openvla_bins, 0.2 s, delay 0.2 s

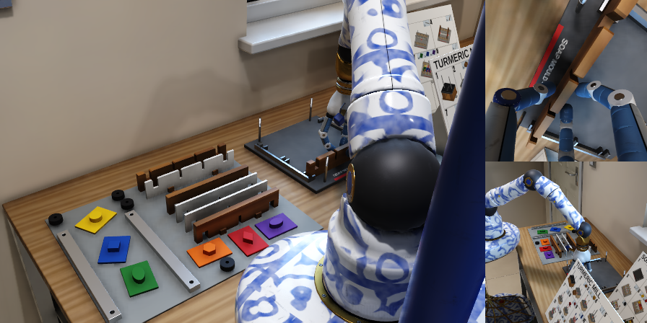R 241 -35 1184, -1 86 52, -62 -41 67, 28, tips 0 -24 146, 18 11 146, -18 11 146. Base. Camera 662, 1 -84 -54

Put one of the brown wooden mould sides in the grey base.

120 132 123 130 128 128 56 128 128 128 128 128 129 128 128 128 128 128 128
